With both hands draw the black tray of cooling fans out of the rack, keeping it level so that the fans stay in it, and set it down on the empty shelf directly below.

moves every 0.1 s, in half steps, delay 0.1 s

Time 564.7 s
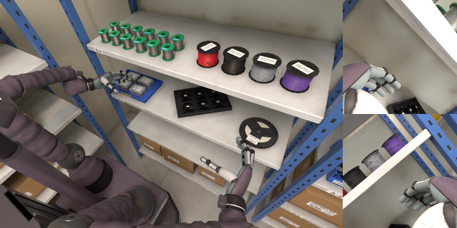C550 R527639322465517592592487537114t515476637i521609641m504609641r487610636l472611618e442598257 L424649427593516468468495405114t515524637i521391641m504391641r487390636l472389618e339595349

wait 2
Li501500500r500512501l500503502
Li502500500m501500500r501549491l498528508
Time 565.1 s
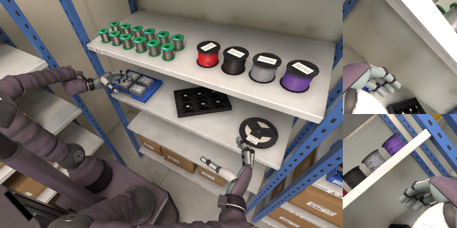C550 R527639322465517592592487537114t515476637i521609641m504609641r487610636l472611618e442598257 L424649427593516468468495405114t515524637i521391641m504391641r487393636l472390619e339595349

Li502500500m502500500r502570464l501567494
Lr503558438l505574459
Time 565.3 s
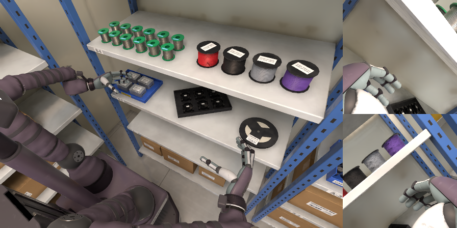C550 R527639322465517592592487537114t515476637i521609641m504609641r487610636l472611618e442598257 L424649427593516468468495405114t515524637i523391641m505391641r488427632l471409625e339595349

Li501500500r502527452l506543439
Lr502505478l504510455
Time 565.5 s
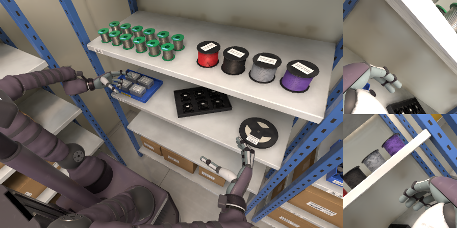C550 R527639322465517592592487537114t515476637i521609641m504609641r487610636l472611618e442598257 L424649427593516468468495405114t515525637i523391641m506391641r490468579l476471582e339595349

Lr501500492l501497483
Lr500499494l501499495
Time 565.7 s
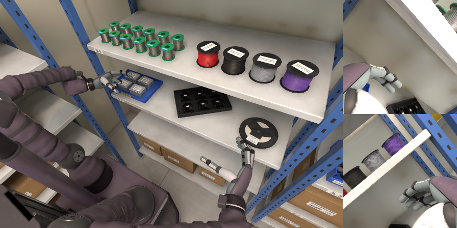C550 R527639322465517592592487537114t515476637i521609641m504609641r487610636l472611618e442598257 L424649427593516468468495405114t515525637i524391641m506391641r491468575l477469565e339595349

hold
Ri501500500r500488501l500497502
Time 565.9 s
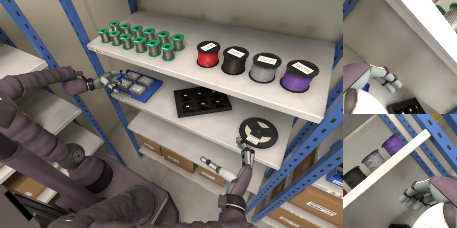C550 R527639322465517592592487537114t515476637i521609641m504609641r487610636l472611618e442598257 L424649427593516468468495405114t515525637i524391641m506391641r491468571l478469563e339595349

Ri502500500m501500500r501451491l498472508
Ri502500500m502500500r502430464l501433494
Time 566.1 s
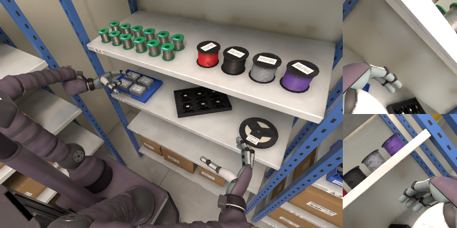C550 R527639322465517592592487537114t515476637i522609641m504609641r488589636l471602622e442598257 L424649427593516468468495405114t515525637i524391641m506391641r491468570l478469562e339595349

Rm502500500r504442438l505426459
Ri501500500r502473452l506458441
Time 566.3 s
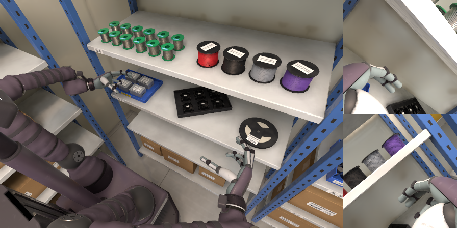C550 R527639322465517592592487537114t515475637i523609641m505609641r489545611l472556620e442598257 L424649427593516468468495405114t515525637i524391641m506391641r491468570l478469562e339595349

Rr502495478l504490457
Rr501500492l502501484
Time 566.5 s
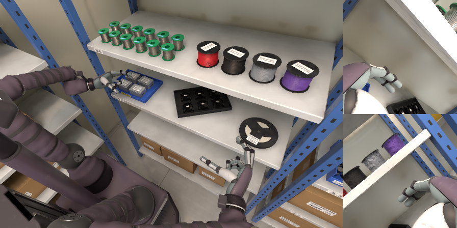C550 R527639322465517592592487537114t515475637i524609641m506609641r491531576l477531569e442598257 L424649427593516468468495405114t515525637i524391641m506391641r491468570l478469562e339595349

Rt500501500i500499500m500499500r500501494l501501494 Lt500499501i500501500m500501500
R503502510497504500500t500511502i500488500m500488500 L504502501500500503500t500489502i500512500m500512500
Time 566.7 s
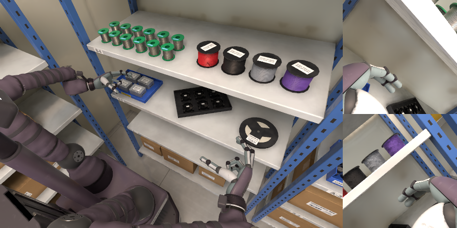C550 R527639322465517592592487537114t515475637i524609641m506609641r492532573l478531566e442598257 L424649427593516468468495405114t515525637i524391641m506391641r491468570l478469562e339595349

R504504525493508500500t500514502 L510506500502500507500
R509508549486516499500t500515502i500489500m500488500l500500499 L521512498504500511500t500487501i500511500m500512500
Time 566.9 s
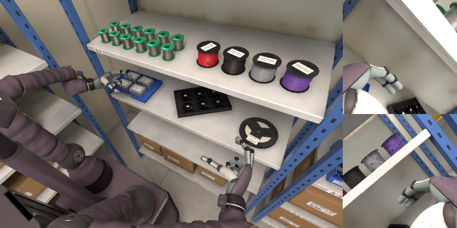C550 R527639324467518593593488536101t515484639i524599641m506600641r491532570l478532563e441598257 L424650427593518468468495405100t515515639i524401641m506401641r491468570l478469562e339595349

R512510571480524497500i500489500m500488500 L531518498505500516500t500486500i500512500m500512500
R518516590475528497500i500488500m500488500 L540522500507500520500t500487500i500512500m500512500
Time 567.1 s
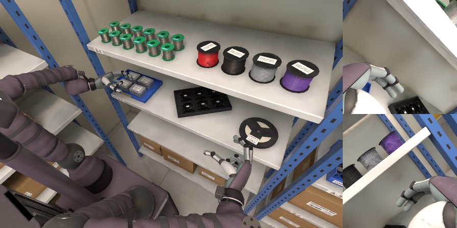C550 R528641329472523593594489531086t515492642i524593641m506593641r491532570l478532563e439598258 L427651427592522468468495405085t515507640i524407641m506407641r491468570l478469562e339595349

R521520603472532494500i500489500m500488500 L544526500511502523500t500488500i500511500m500512500
R523524614467532491500t500504498i500488500m500488500 L547526500512502524500t500488500i500512500m500512500
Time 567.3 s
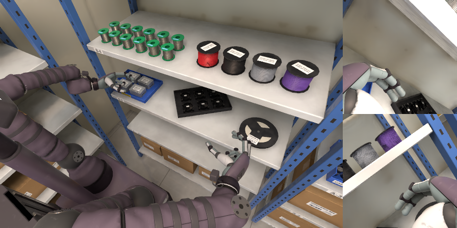C550 R531643338480531593597490524076t515493640i524585641m506585641r491532570l478532563e436597261 L430654427590529468468496405069t515499640i524415641m506415641r491468570l478469562e339595350

R524528619465532487500t500509499i500488500m500488500 L548526498513504522500t500489500i500512500m500512500
R526530623465528484500t500511500i500488500m500488500e517482545 L548526498515504523500t500492500i500512500m500512500
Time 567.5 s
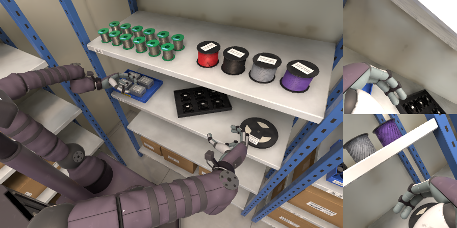C550 R533645345488538592598489518068t515496640i524579641m506579641r491532570l478532563e435597262 L433656427588534468468497405057t515493640i524421641m506421641r491468570l478469562e340595350

R526534626465524480500t500511500i500488500m500488500e540478547 L550526497516504522500t500495500i500512500m501512500
R524532609468516479500t500510500i500487500m500488500e552480538 L542522496516504519500t500496500i500513500m501512500
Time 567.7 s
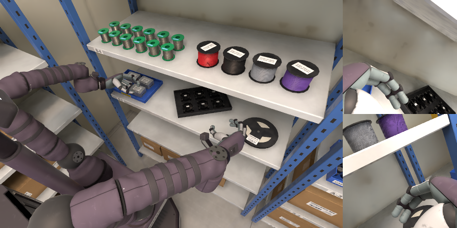C550 R536649358499550587598485510049t515505640i524569641m506569641r491532570l478532563e438595267 L438659427585543469466499406042t515488640i524431641m506431641r491468570l478469562e341595353

R518526583476510482500t500509500i500488500m500489500e556488519 L532518497512504514500t500495500i500512500m500511500
R515518558482504484500t500508500i500494500m500495500e556496501 L522512497510504510500t500494500i500506500m500505500
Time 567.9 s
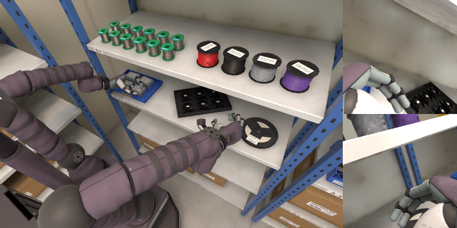C550 R538652366505557582598480508035t515511640i524561641m506561641r491532570l478532563e443593270 L441662427582549470465501406031t515485640i524439641m507439641r491468570l478469562e342594354

R510514547486502485500t500508500i500497500m500496500e561500488 L518508496507504508500t500490500i500503500m500504500
R508516543488500486500t500510500e575506473 L517508497507502508500t500498499i500503499m500503499
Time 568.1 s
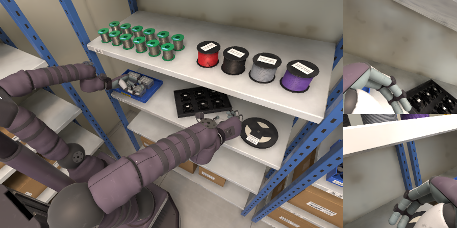C550 R540653370508560579597476508027t515516640i524559641m506559641r491532570l478532563e448593269 L443663427581551470464503407024t515480640i524442641m507441641r491468570l478469562e342594355

R508520546486498485500t500502499i500498499m500498499e593512469 L520510497508502509500t500499500i500501500m500501500
R513528557482492477500t500510498i499494498m500494498r500500498l500500498e603510489 L530514497513504509500t500496499i499502499m500502499
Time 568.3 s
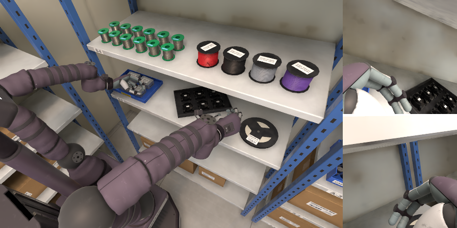C550 R540655374510563577596473510021t515521640i524558641m506557641r491532570l478532563e455594267 L444664427579554471463504407021t515479639i524443640m506443640r491468570l478469562e343594356

R517534567480486470500t500502500i500499500m501500500r500500499l501500500e600506516 L537518497518508513500t501484497i499506497m499506497r500500497l500499498
R518534570479480465500t500510499i499497499m500497499r500500499l500500499e587504537 L540520497519508514500t500495500i500499500m500499500r501500500l500499500
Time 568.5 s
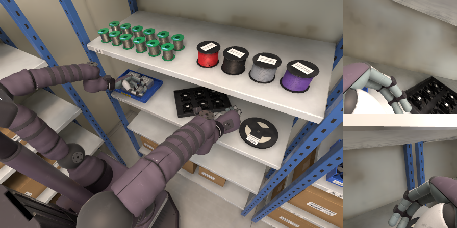C550 R542659379513567573593466515014t515525639i523554640m506554640r491532569l478532562e464595267 L447665426577558472461507408012t516473638i523446639m506445639r491468569l478468562e344594358

R515532563482476464500t500500501i500503501m500503501r500500501l500500501 L540520497521510515500t500495500i500501500m500502500r500500499l500500499
R512530551484474464500t500500501 L538518496522510514500t499505502i501496502m500496502r500500502l500501501
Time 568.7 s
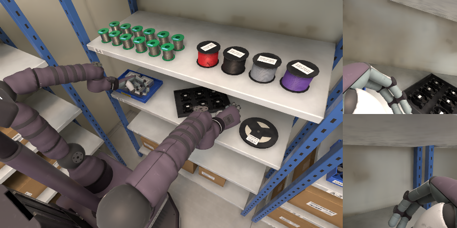C550 R544661383514569571589460521012t515528639i523554640m506555640r491532569l478532562e468595269 L450667427574562473459509409010t516470638i523445639m506445639r492468569l478468562e344594359

R511528543486472465500i501503501 L538518496522510514500m500498501
R511526536488470466500 L537518497522510511500r500500501l500500501
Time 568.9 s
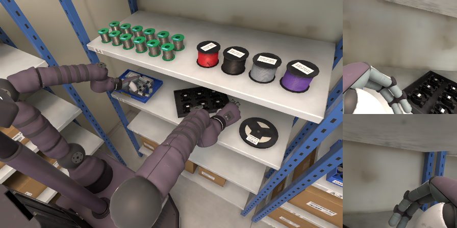C550 R545664387516571569582452530016t515526640i523557641m506557640r491532570l478532562e473595272 L453669427570566475456513411012t515471639i524444640m506444640r491468570l478469562e346595361

R509524532488468466500 L536518494522510511500i500499500
R508524526489466467500 L534516495522510511500
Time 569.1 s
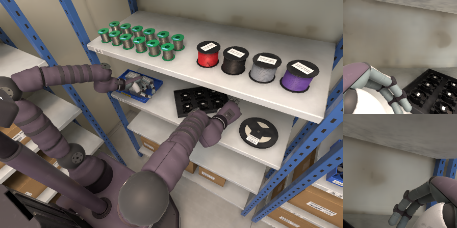C550 R546667391517572567572444541016t515526640i524557641m506557640r491532570l478532563e478595277 L457671426566571478452518414015t515473640i524443641m506443640r491468570l478468562e348595365

R507522525492466467500 L534514495523510512500
R506522522492466467500 L532514497523510509500
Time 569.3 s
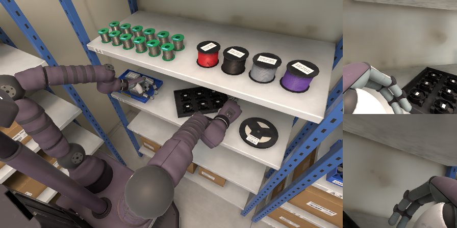C550 R547669393517573567562439550016t515526640i524557641m506557640r491532570l478532563e480596280 L460673426563575480448522417016t515473640i524443641m506443640r491468570l478468563e349595367

R506522522492464467500 L531514495523510509500
R506520519493464470500 L530512497523510509500
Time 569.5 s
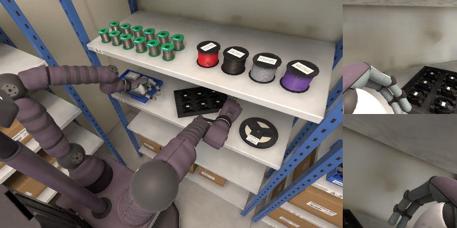C550 R548671396518573566550435557016t515526640i524557641m506557640r491532570l478532563e482596283 L462675426560578484445526420016t515473640i524442641m506443640r491468570l478468563e351595369

R507520518493464470500 L528512496524510511500
R507518515493464470500 L527510497524510511500
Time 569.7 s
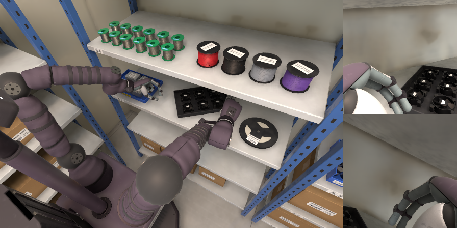C550 R549673397517573567538433564016t515526640i524557641m506557640r491532570l478532563e484597286 L465676426557581487442529424016t515473640i524442641m506443640r491468570l478468563e352595370

R507518515493462470500 L528512496524510511500
R507518515494462471500 L527510497523508509500
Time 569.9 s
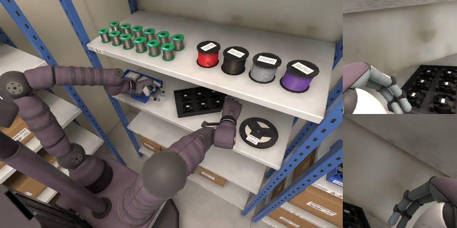C550 R549674399516573567525432569016t515526640i524557641m506557640r491532570l478532563e487597289 L467677426554583492439533428016t515473640i524442641m506443640r491468570l478468563e354595372

R507518515494462471500 L527510497522508511500e536494499
R508518513494462471500 L524510498523508512500e540492492
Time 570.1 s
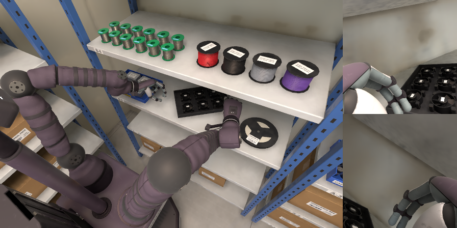C550 R550676400515573567511432572016t515526640i524557641m506557640r491532570l478532563e490599292 L469679427552585495436535432016t515473640i524442641m506443640r491468570l478468563e356595372

R508514516494462471500 L525508496525510513500e543490489
R509514514493462472500 L527508497525510513500e546492489
